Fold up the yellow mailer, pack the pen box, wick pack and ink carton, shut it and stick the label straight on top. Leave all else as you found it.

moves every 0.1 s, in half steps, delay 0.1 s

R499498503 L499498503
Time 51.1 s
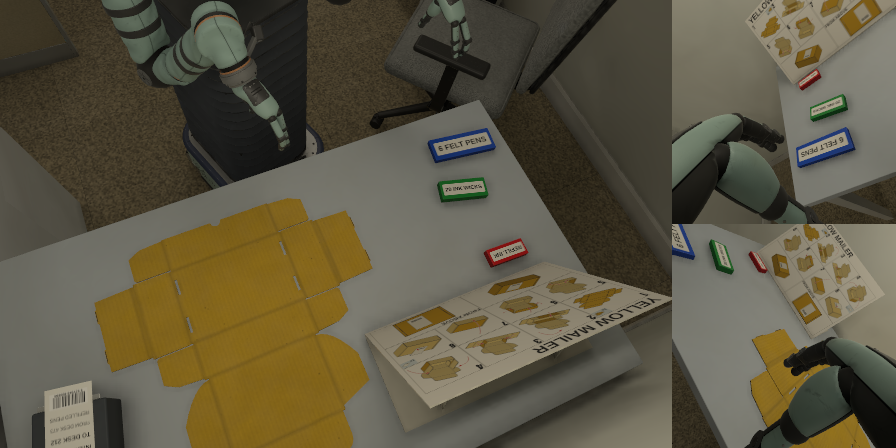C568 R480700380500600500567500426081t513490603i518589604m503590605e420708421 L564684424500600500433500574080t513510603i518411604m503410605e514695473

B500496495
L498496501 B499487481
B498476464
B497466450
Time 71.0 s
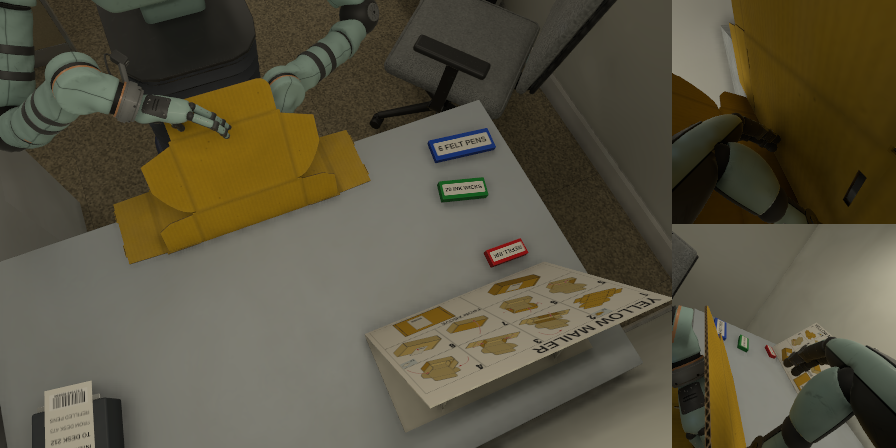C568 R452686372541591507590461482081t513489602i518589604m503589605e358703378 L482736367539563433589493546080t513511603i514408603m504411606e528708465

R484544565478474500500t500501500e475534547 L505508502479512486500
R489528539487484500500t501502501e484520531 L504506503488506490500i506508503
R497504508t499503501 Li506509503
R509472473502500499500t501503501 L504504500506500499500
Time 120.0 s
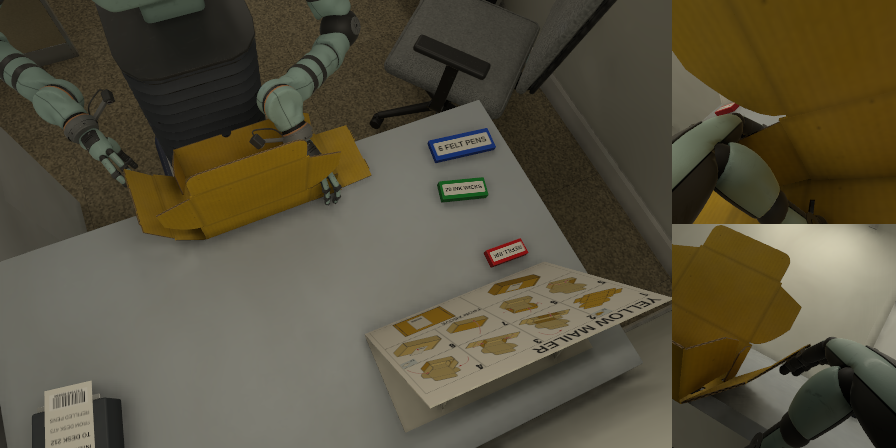C568 R410724365561571465531438428081t513490603i517579607m503589605e318705441 L503734362498592460417521551077t514505602i517421606m504410605e516714457

Ri501502499 Lt495499500
hold
Ri501503499
Ri500501500 Li501500500
R519490506503504501500
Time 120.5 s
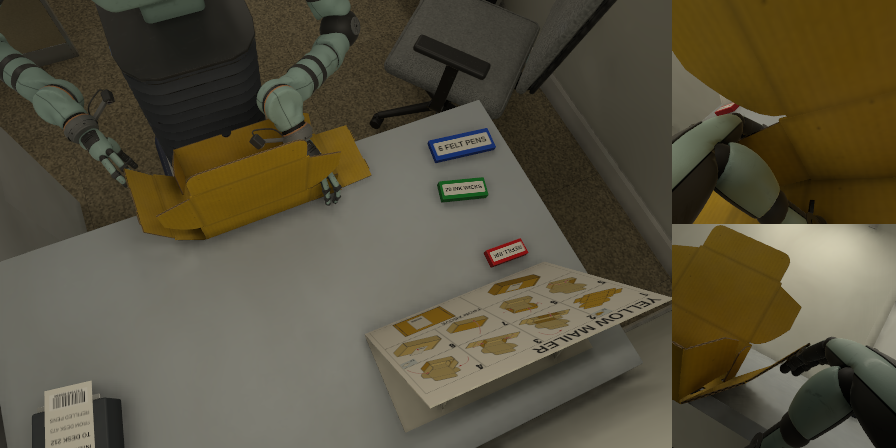C568 R410724365561571465531438428081t513490603i518580606m503589605e318705441 L503734362498592460417521551078t513506602i517420606m504410605e516714457

R548476518505514502500e545534513 Li500499499
R568470528508520503500e577554528
R575474531508520503500e604558541 Li500501500
R560482525505516502500i501500500e589542538
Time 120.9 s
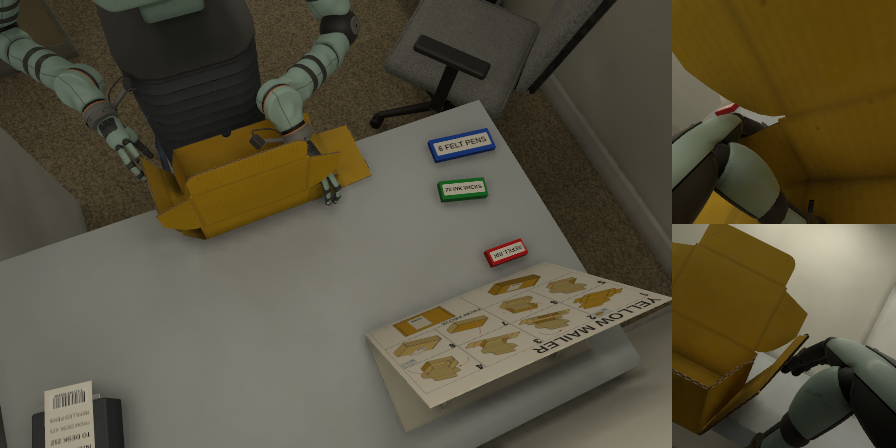C568 R423720371555573461522442421081t513490603i517581606m503589605e334715448 L503734362498592460417521551078t513505603i518419606m504410605e516714457

R531490511 Li500502501
Li500502501
hold
hold
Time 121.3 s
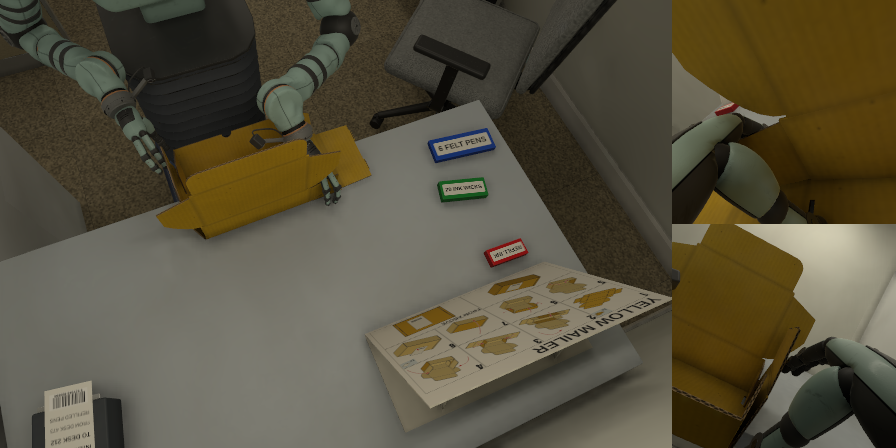C568 R426718372554574460519443420081t513490603i517581606m503589605e340717450 L503734362498592460417521551077t513505603i518420607m504410605e516714457

Li499499499
hold
Ri501499500 Li500498499
hold
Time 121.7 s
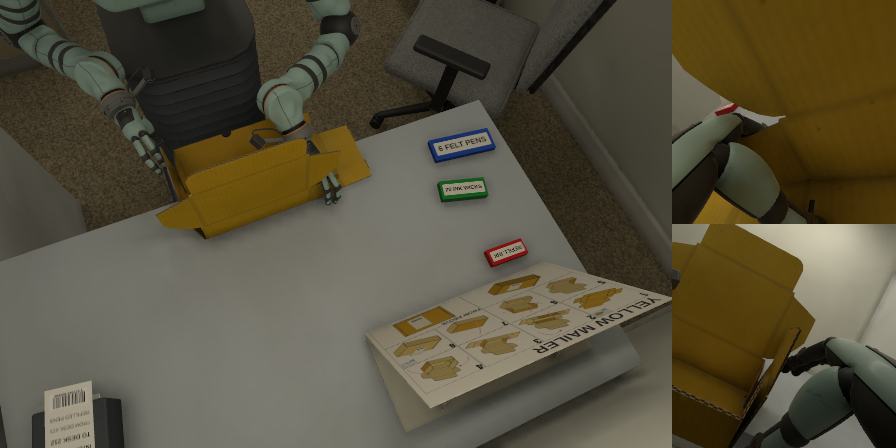C568 R426718372554574460519443420081t513490603i518580606m503589605e340717450 L503734362498592460417521551078t513505603i517419605m504410605e516714457

hold
Ri500498501 Li500501500
hold
Li500502501
Ri500500499 Li500502501
Ri500501499 Li500503501
Ri500502499
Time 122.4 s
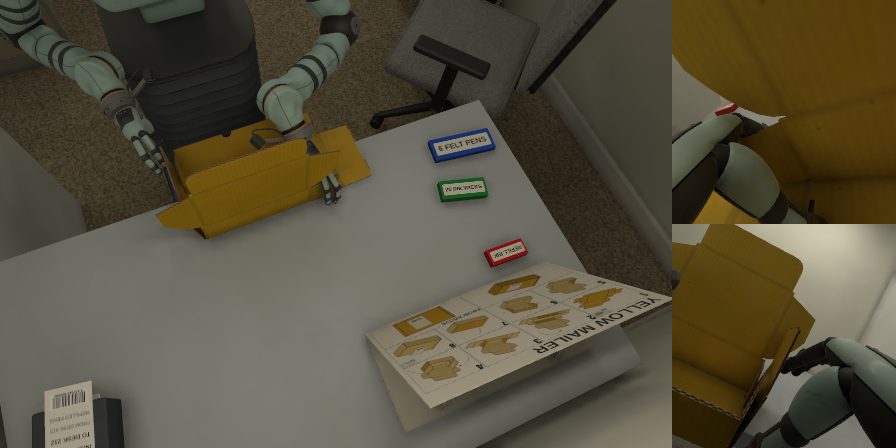C568 R426718372554574460519443420081t513490603i517580606m503589605e340717450 L503734362498592460417521551077t514505603i518420606m504410605e516714457

Lm500501500
Ri501500500
hold
Ri501499501 Li499500500m500499500
Ri501498501
Li500499500
Ri500498500
hold
Lm500501500
Li500500499
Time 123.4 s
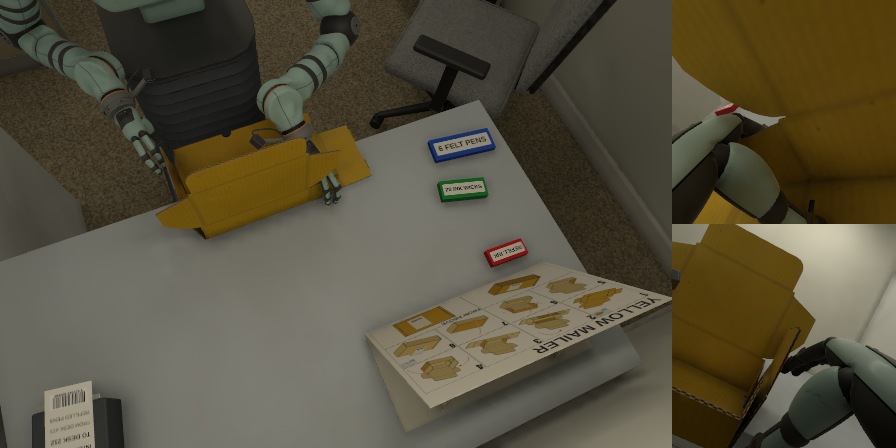C568 R426718372554574460519443420081t513490603i517579606m503589605e340717450 L503734362498592460417521551078t514505603i517420606m504410605e516714457

Li500499499
hold
Li500499500
Li500501500
Li500502501
hold
Li500502500
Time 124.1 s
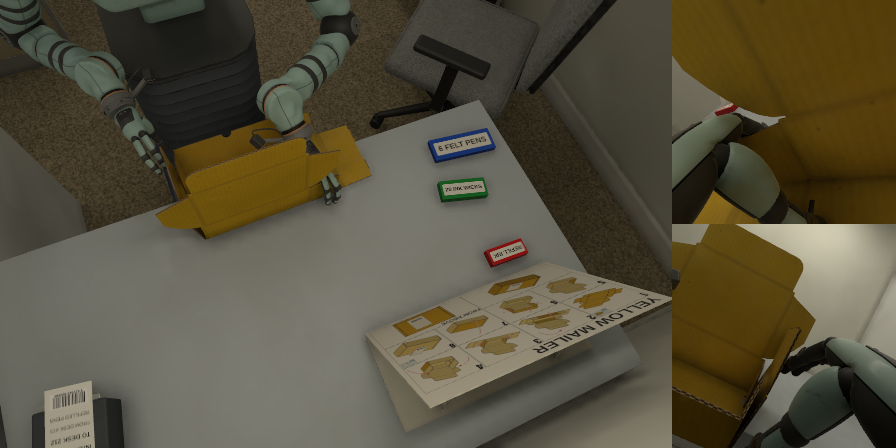C568 R426718372554574460519443420081t513490603i517579606m503589605e340717450 L503734362498592460417521551077t514505603i517420606m504410605e516714457

Li500502500
hold
R504498498501502502500
R512498501505512502500 Lm500499500
R521496502512522501500i500498500e572518531
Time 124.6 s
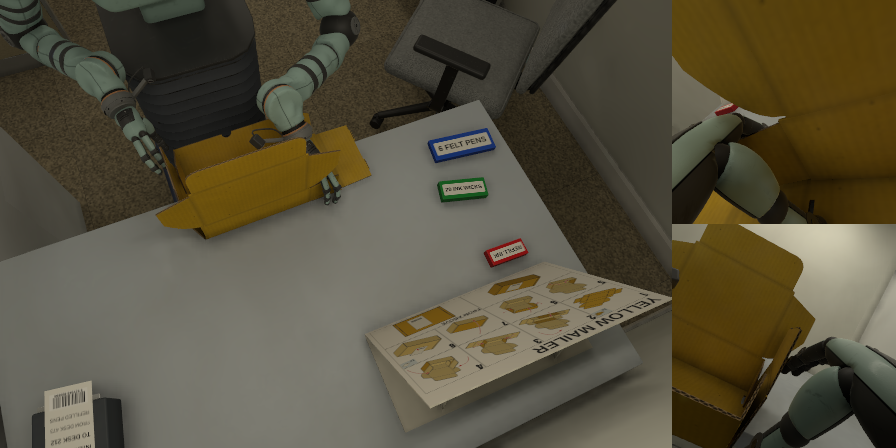C568 R427718372552575459516444419081t513490603i517579606m503589605e343718452 L503734362498592460417521551076t513505603i517422606m504410605e516714457

R527496495513522503500e574520514 Li500501500
R527494486511516503500e560518490 Li500501501
R527494477510508502500i501500501e540516464 Li500501501m500501501
R526496468508502503500e524518441
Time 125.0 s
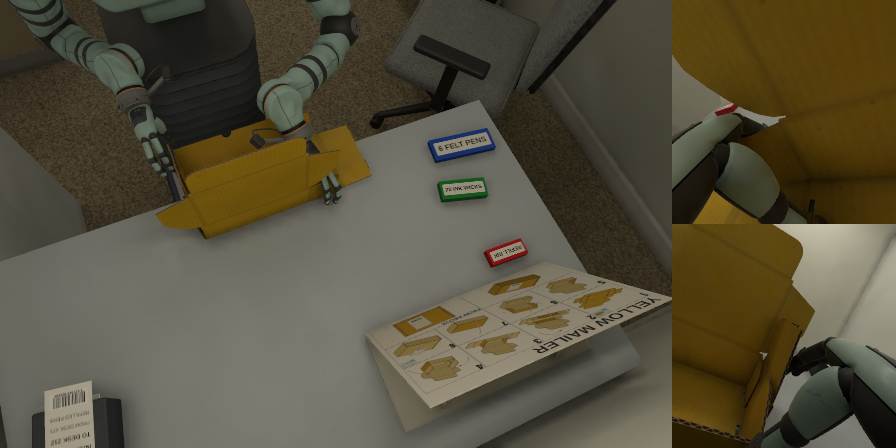C568 R432718370546579459506451413081t512489603i517578606m503589605e356722450 L503734362498592460417521551077t514505603i518422607m504410605e516714457

R528496467508500507500e526516433 Lm500501500
R531498473509500513500e536514434
R536498486509498522500i501501499e544512441
R535502498510496529500i501501499e550508449 Li499500500
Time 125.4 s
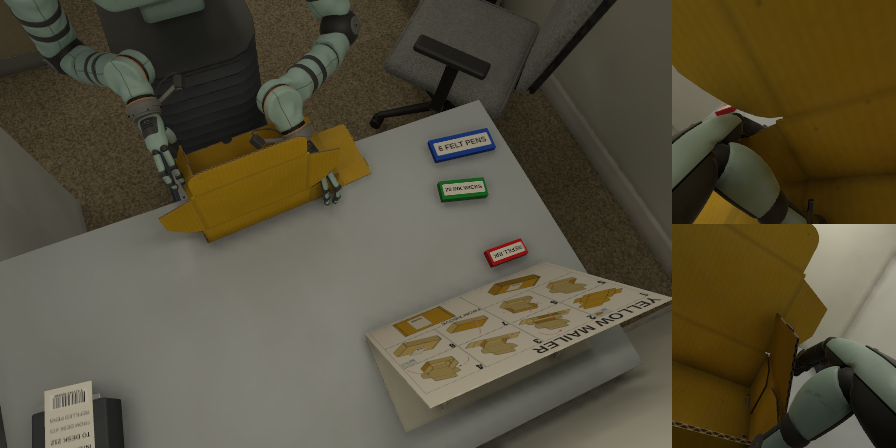C568 R438718365537586464511458410081t512489603i516579607m503589605e364725437 L503734362498592460417521551075t513504603i517422607m504411605e516714457

R530506501512496532500i502501499e551504456 Li499499500
R525508501514496531500t501501500i503501500e551500458 Lt495500500i500498499
R518510500514496527500e537498463 Li500497499
R513516498515494520500t501501500i504498501e521498467
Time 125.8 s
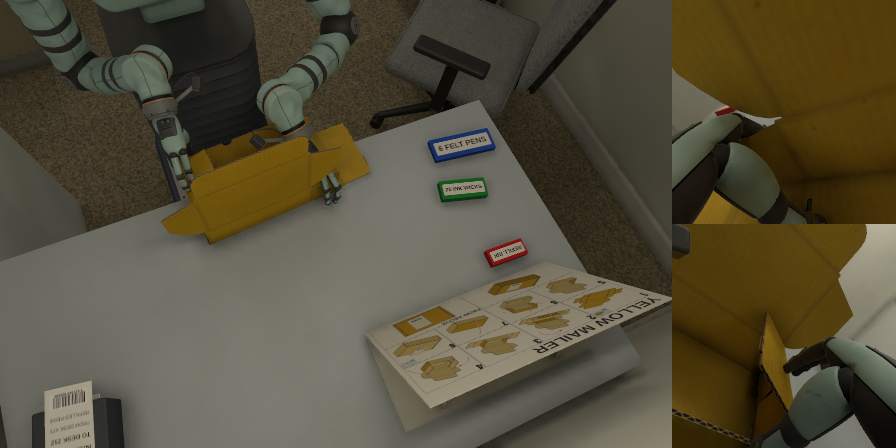C568 R442719366519594472520468407081t513490603i515583605m503589605e374725428 L503734362498592460417521551075t514504603i517420606m504411605e516714457

R509520495514494513500i504496501e510498475 Li501500500
R506520495514494509500i504495501e503498480 Li500501501
R499518494513484507500t500499500i504494502e479498468 Li500502501
R493518490510472506500i504493502m501498502e454496450 Li500500499
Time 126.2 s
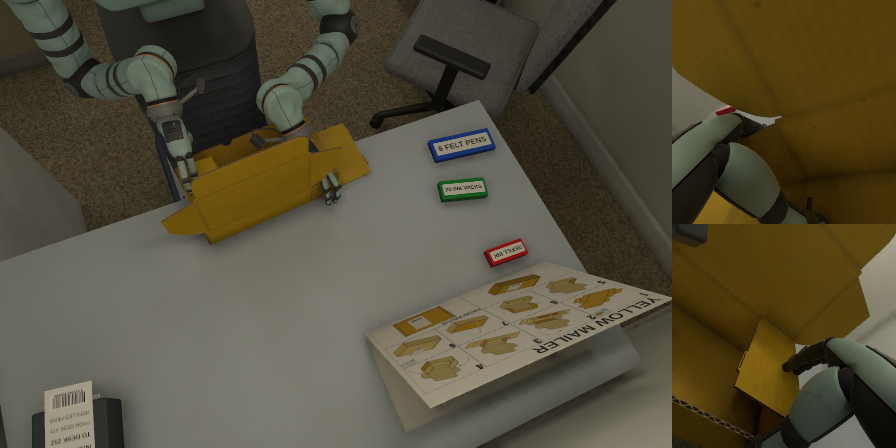C568 R442720366514597478528475407081t513490603i517584605m503592604e373725422 L503734362499592460417521551076t514503603i517418606m504411605e516714457

R491518487511464508500i504491502e443490442 Li500499499
R489516488511462508500i503491502m501497502e447486449
R490518489512464510500i502491502m501496502e454486458
R494518492512464510500i502491502m501496502e460486462 Lt494501500
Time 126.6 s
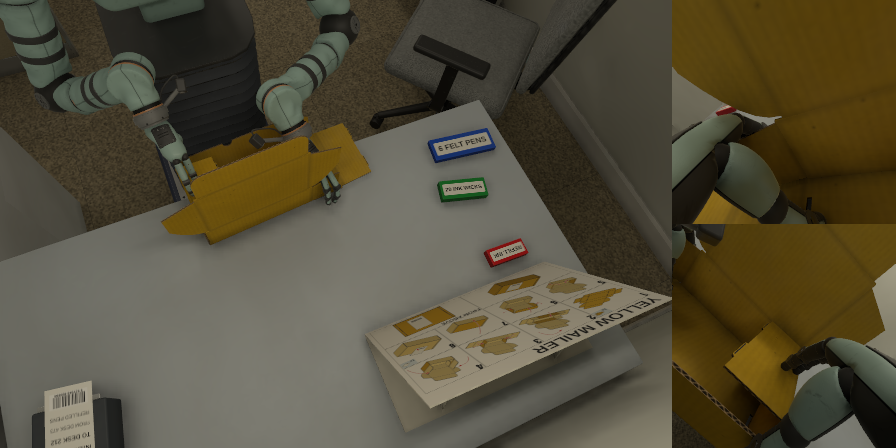C568 R439720364515597483551478417081t513489603i519583606m503592604e362722411 L503734362499592460417521551076t514503603i517417605m504411605e516714457

R494518492512464510500 Li500501500
R494518492512464510500m502495502
R495518491510462511500i501490502m502495503 Li500502501
R496518493511462512500m503494503 Li500502501
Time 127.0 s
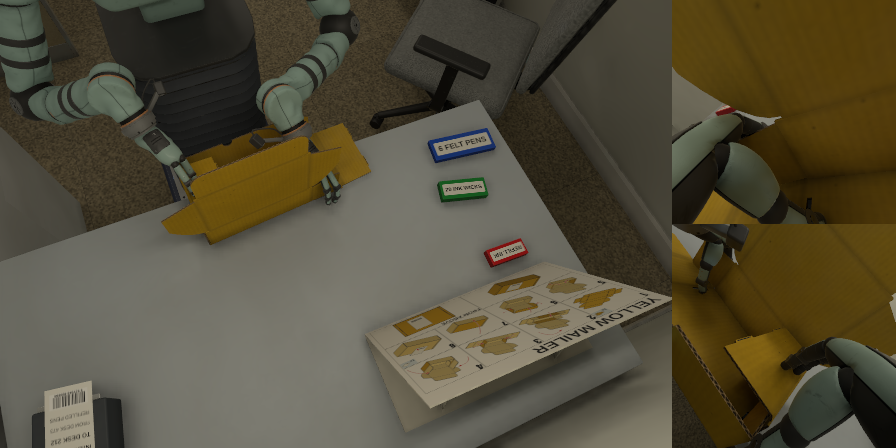C568 R437719363514598488572481433081t513489603i519584606m502592604e354718402 L503734362498592460417521551076t514503603i517418606m504411605e516714457

R495518496511464512500i500490501 Li500503501m500499500
R495518496511464512500i500491501m504492502
R495518494509462513500
R495518494508462512500i500492501m504490502
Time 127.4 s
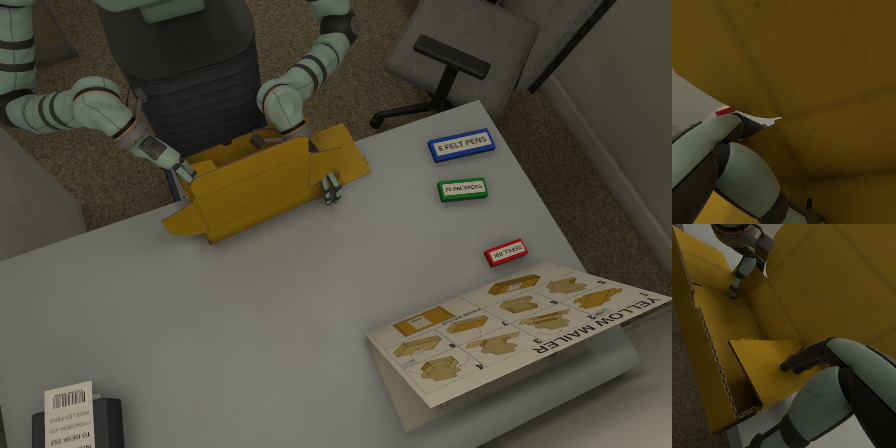C568 R436719361511599492588487454081t513489603i518581606m503593605e348712394 L503734362498592460417521551076t513504603i517420606m504410605e516714457

R495516494507464510500i500493501m503489502
R496518493507464510500 Li500500499m500501500
R495518491507462510500m501489503 Li500499500
R495518491505462509500m501489503 Li500499500
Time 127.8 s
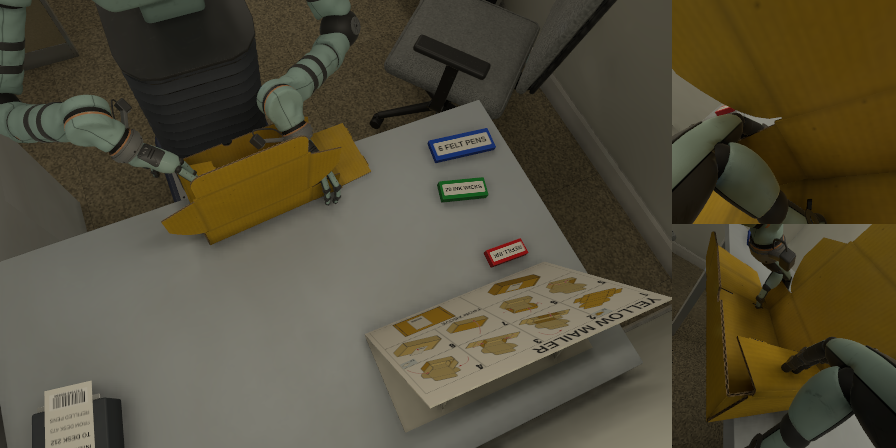C568 R435720359510599496597489479081t513489603i517582606m505592605e345707388 L503734362498592460417521551075t513504603i517420606m504410605e516714457

R497518490505464509500m501489503e503482476 Lt495501500
R495520491505464511500m501489502e510484475
R495520491504464512500m501489502
R495522491503466510500i502492502m501489502
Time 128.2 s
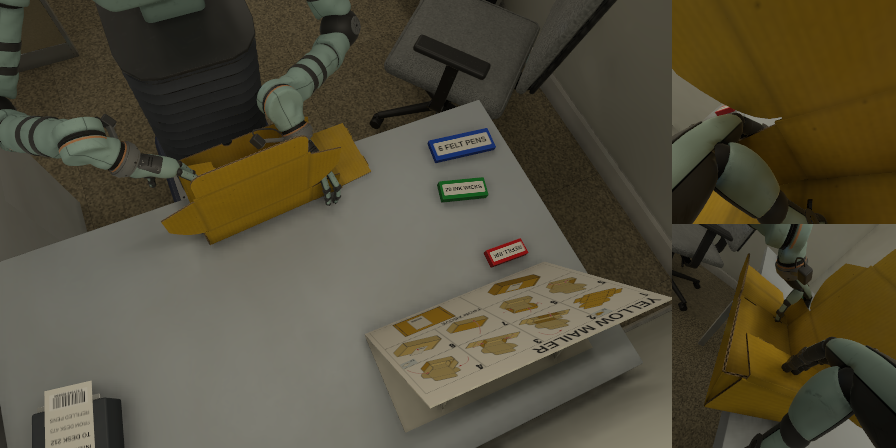C568 R435720357509600499599491505081t513489603i516582606m504590605e346703383 L503734362498592460417521551076t514504603i517419606m504411605e516714457

R495522496503476510500
hold
Ri503491502
hold
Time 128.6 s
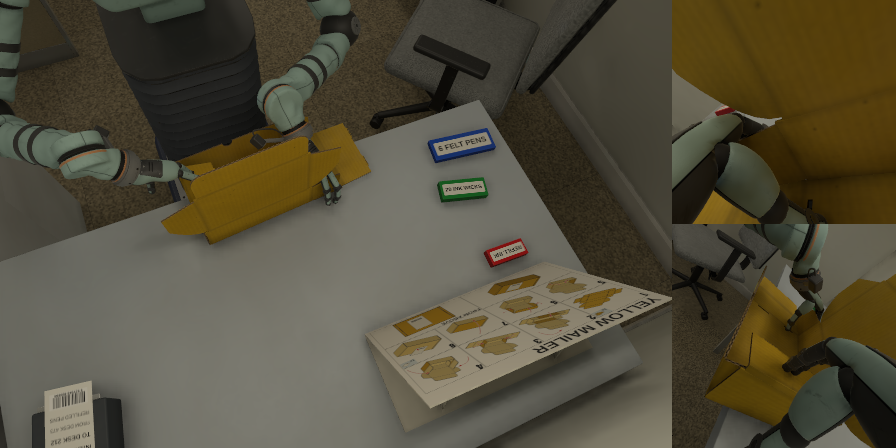C568 R435720356509600501599491514081t513489603i516583606m504590605e347701381 L503734362498592460417521551076t514504603i517419606m504411605e516714457

Rm500490502 Li500499500
Ri504491501
R496520502499496512500t499510501i502493501m499492500 Li500501500
R501520502500490518500t499516502i502490500m499489500 Li500501500
R503520501498486519500t500516501i501489500m499488500
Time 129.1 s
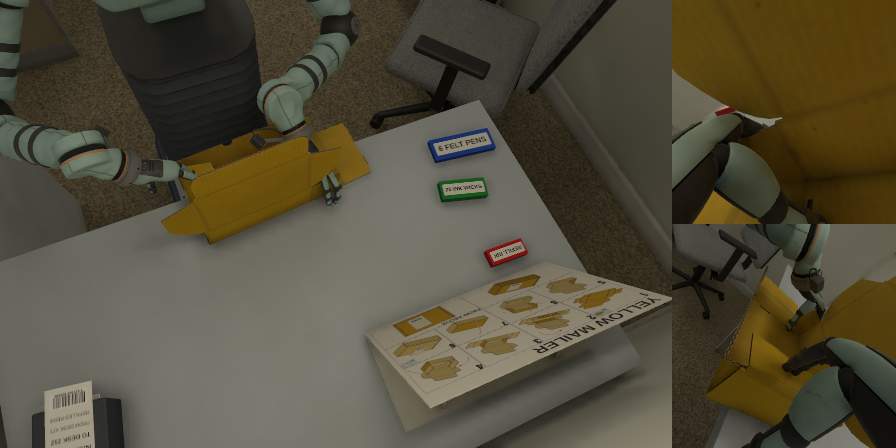C568 R435720356506600501598494517075t513497604i516582605m503588604e348700379 L503734362498592460417521551076t514504604i518419606m504411605e516714457

R504522500498484514500t500513500i502489500m500486501 Li500499500
R504526500501482511500t500511500i502487501m501485502
R504528498501484511500t500510500i503486501m501485502
R504530498501484511500t500506500i502486501m502486502
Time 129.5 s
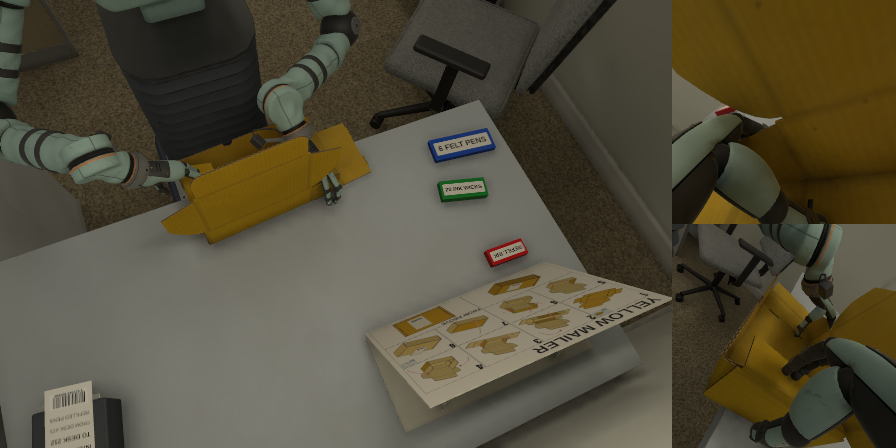C568 R437720356505600500596495528053t513512605i516576605m502580604e351699376 L503734362498592460417521551077t514504604i518418606m504411605e516714457

R502532499499484512500t500504500m502487501
R501534497499486512500i502488500m501487501
R500536500m501487501
R498538501i502495500m501488501 Li500500499
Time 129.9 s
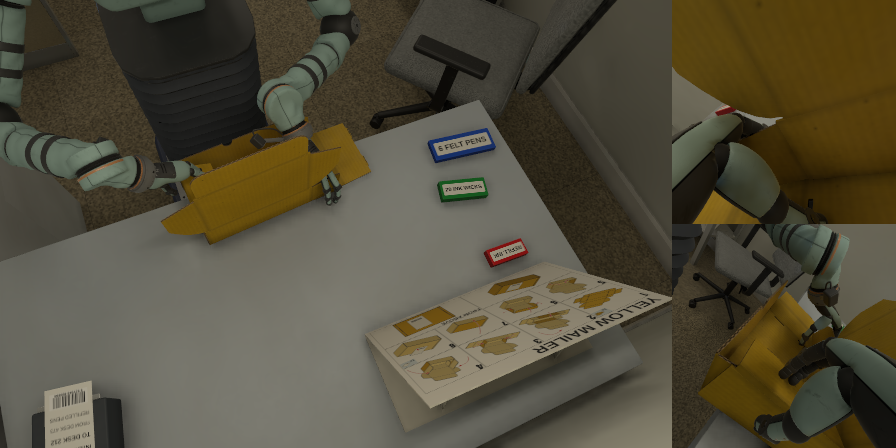C568 R439720356505600501593495537043t513516605i516570605m502573604e354698374 L503734362498592460417521551077t514504604i518418606m504411605e516714457

R498540501i501495500m501489501
R498542501i501495500m502495501 Li499500500
R498546501i501495501 Li499502501
R498550501i501495501m502496502
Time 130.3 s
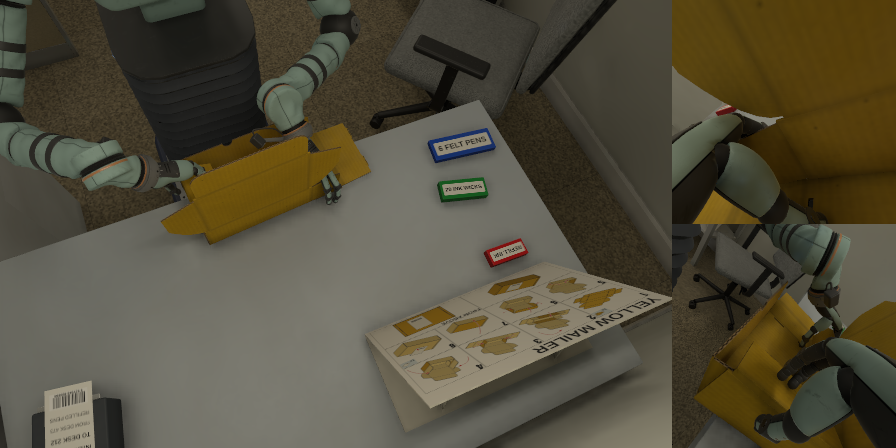C568 R441721357505600501593495537039t513516605i517567604m502569603e355698374 L503734362498592460417521551076t514503604i517418606m504411605e516714457

R500500496500500500500t500496500i501499501m501497502 L500500496500500500500i500503501
Rm501497503 Li500501500
Ri500498500m501497502
Ri500499500 Li501499500
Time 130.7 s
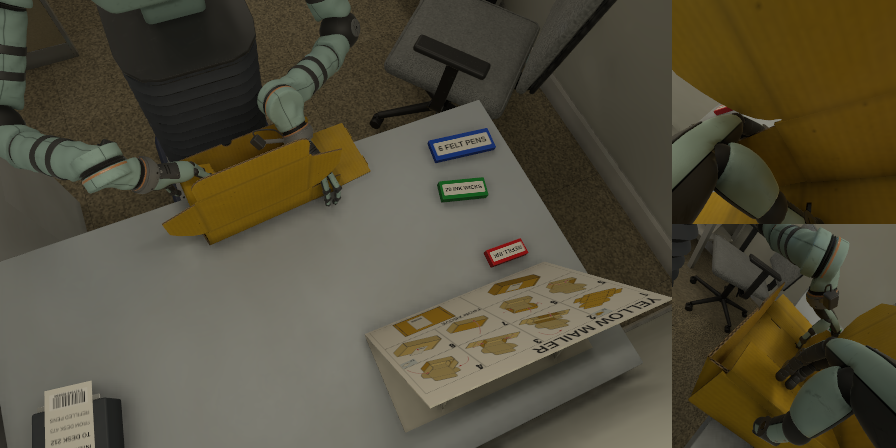C568 R441720356507600502593493537042t513513605i518566605m504568605e355698374 L503734361497592461416519551077t510505603i517420606m504411605e516714457

Rm500496501 L500502504i501500500
Lt499499500
Ri500501500 Lt499499500i500499500
Rm500496500 Lt500499500i499500500
hold
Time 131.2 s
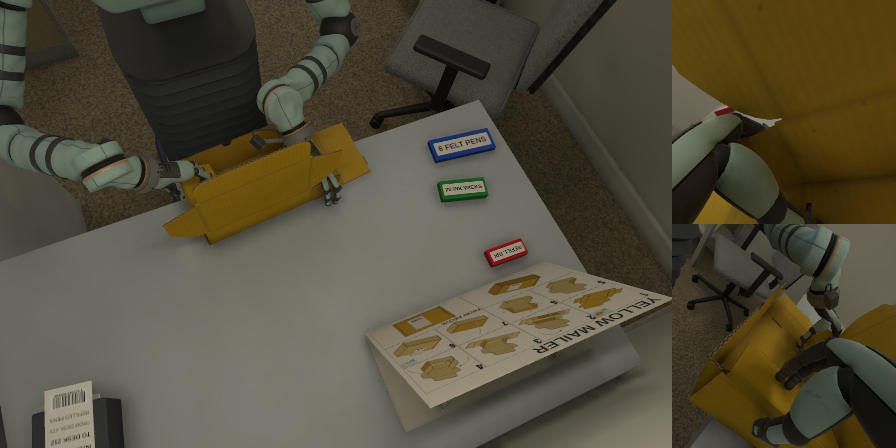C568 R441720356506600501593494537042t512512605i518566605m504568606e355698374 L503734362498592460416520551078t511505603i518419606m504411605e516714457

Rm500496499 Lt501500500i500499500
Li500498499
Lt501500500i500499500
Rm500495499 Lt501500500
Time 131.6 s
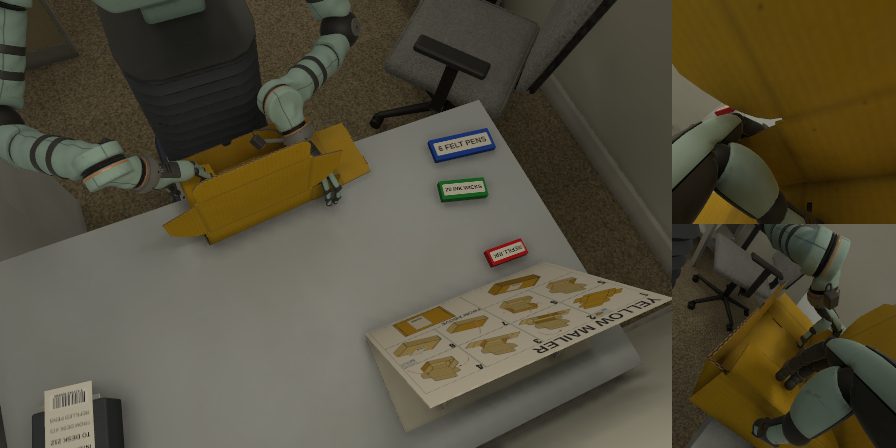C568 R441720356506600501593494537042t512512605i518567605m503567606e355698374 L503734362498592460417520551079t512506603i517418606m504411605e516714457

Lt502500500
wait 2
Lt502499500i500500499
Li500499499
hold
Li500499500
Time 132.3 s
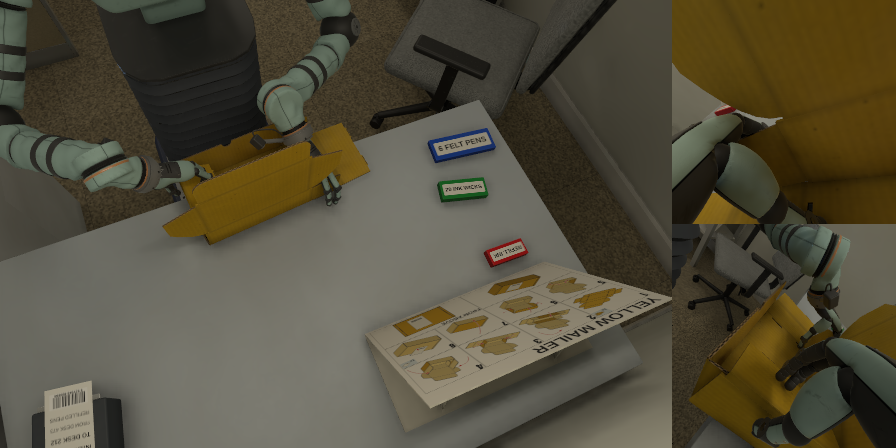C568 R441720356506600501593494537042t512512605i518567605m503567605e355698374 L503734362498592460417521551080t514506603i518413605m504411605e516714457

Lt501500500i500499500
Li500496500
hold
Li500497499
Li500498499m500499500
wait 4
Lt500499500m500501500
hold
hold
Rm501495499
hold
hold
hold
Lt499499501
Rm500496500
Lm499500500
Lt499499500
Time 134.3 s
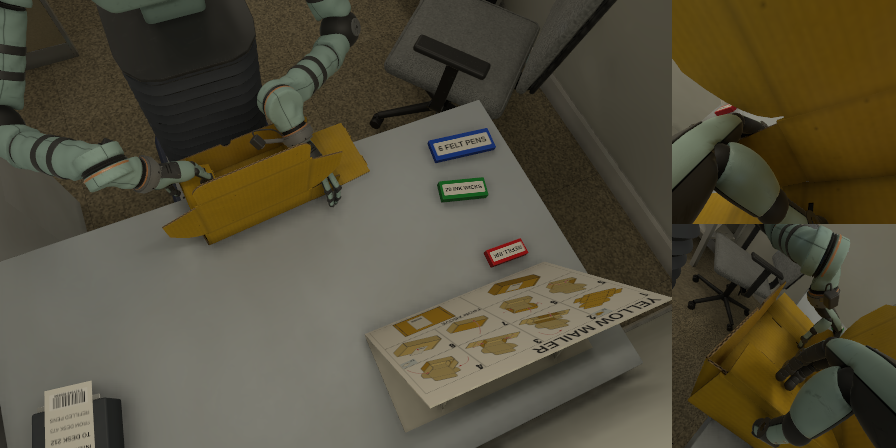C568 R441720356506600501593494537041t512512605i518567605m504566605e355698374 L503734362498592460417520551080t514506603i518411604m503410605e516714457

hold
hold
Lm500501500
Lt498499500
hold
Rm500497500
hold
hold
Lm501500500
hold
Rm499497500
hold
Lm500499500
Rm500497500 Lt498499500m499499500
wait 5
Lm500501500
Lt497499500
hold
Lm500501501
hold
Rm501497500
hold
hold
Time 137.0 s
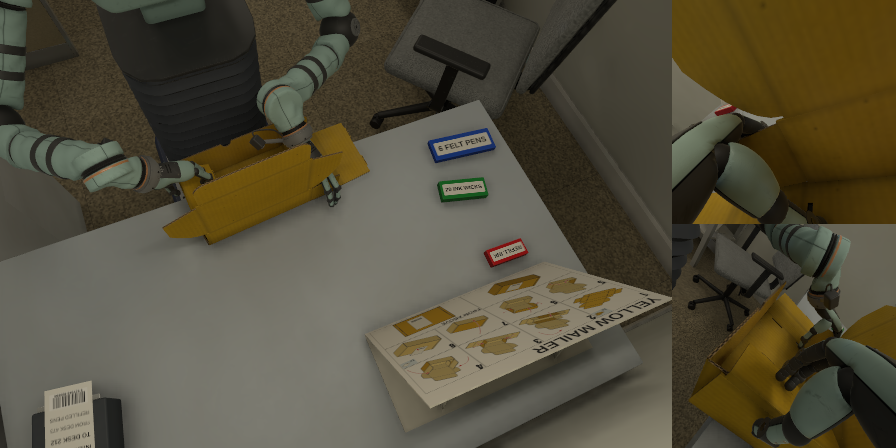C568 R441720356506600501593494537041t512512605i518567605m504566605e355698374 L503734362498592460416520551080t513506603i518411604m503411605e516714457

Rm500498500
hold
Lm500500499
hold
hold
Lm500499500
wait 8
Lm500501500
hold
Lm500501501
hold
hold
hold
Rm499498500
hold
hold
Rm500498500
Lm500500499
hold
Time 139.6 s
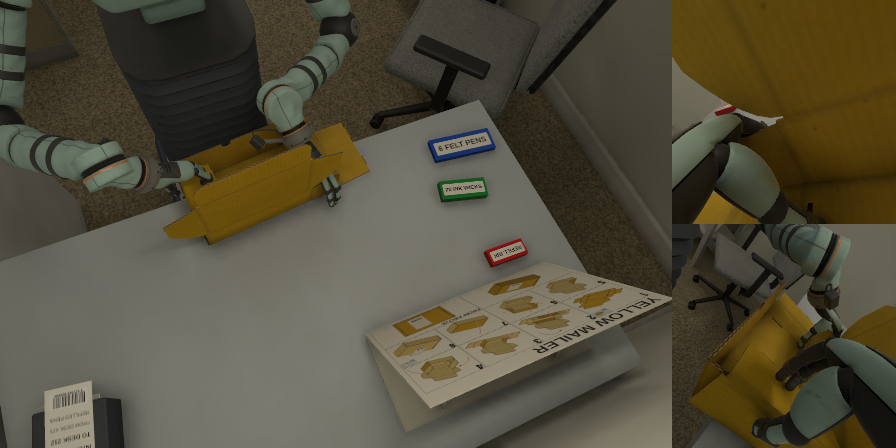C568 R441720356506600501593494537041t512512605i518567605m503566605e355698374 L503734362498592460416520551080t513506603i518411604m503411606e516714457

hold
hold
hold
Rm501498500
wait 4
Lm500500501
hold
Rm500498501
Lm500501500
hold
Rm500498500
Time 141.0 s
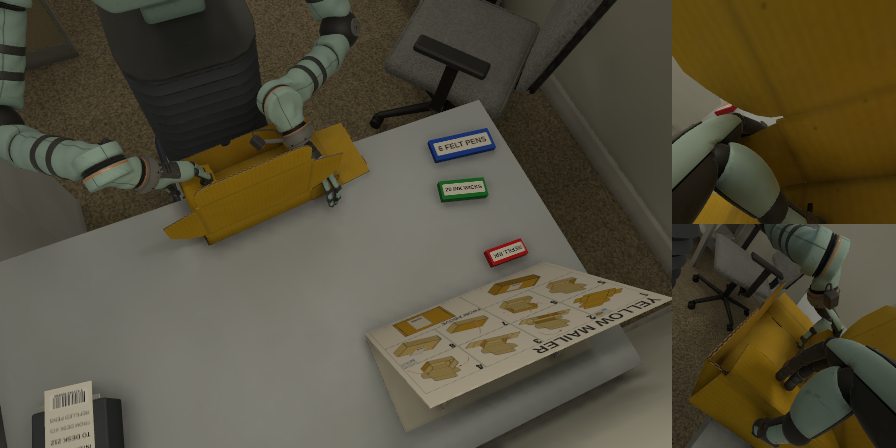C568 R441720356506600501593494537042t512512605i518567605m503567605e355698374 L503734362498592460416520551080t513506603i518411604m504410604e516714457

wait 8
Rm500499500
hold
hold
hold
hold
hold
hold
Lm500499499
hold
hold
hold
Lm500500501
Lm500501501
hold
Rm501498500
hold
hold
hold
hold
hold
hold
Rm500498500
hold
Lm500501500
hold
hold
hold
hold
hold
Rm500499500 Lm499500500
hold
Rt500496500i500503500m500502501 L501504502
R498500501t500491500i500509500m500509501 L501512502
R498496501t500486500i500514500m500517500 L502518504
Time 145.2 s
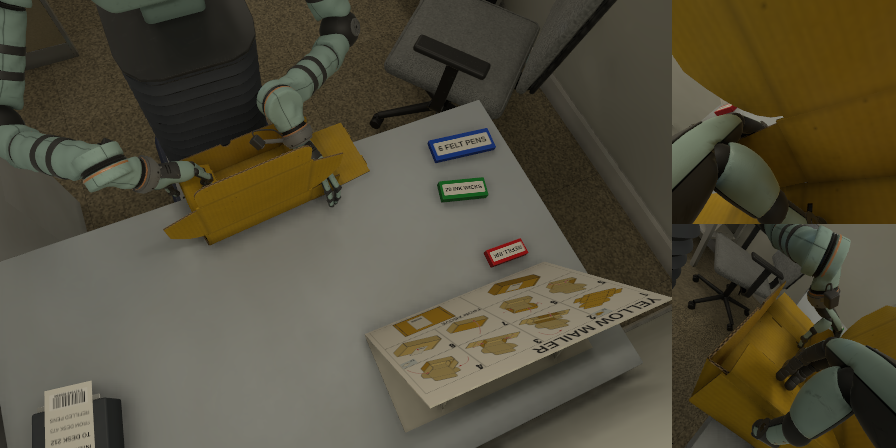C568 R441720356506600501593494537048t512509605i518570605m503569606e355698374 L503734362498592460416520551080t514506603i518411604m503411605e516714458

R500492500t500483499i500516499m500522499 L502520504501494497500
R501484497501502502500t500485498i500511499m500523497 L504520503501490497500m501500500
R497470495500508504500m500518497 L504520503499488498500
R493460495501514506500i500503500m500508499 L504520503498488496500
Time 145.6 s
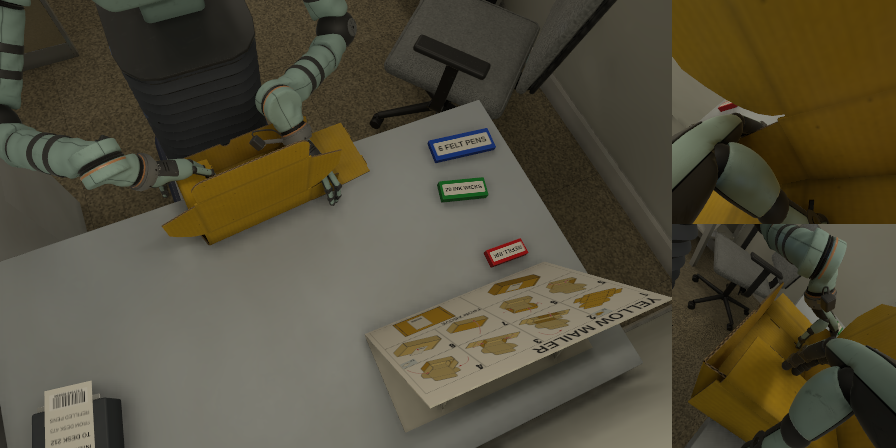C568 R440716356504600501594496534081t512491603i518586605m503596604e354695372 L503734363499592461414519547080t515505603i518411604m504410605e513715457

R487456496500520504500i499503500m500496501 Lt495500500i500501500
R483458498501526502500i499504499m500492502e476484497
R477464498502528495500i500502499m500493501
R473470500501530488500m500496501 Lt494499500m499501501
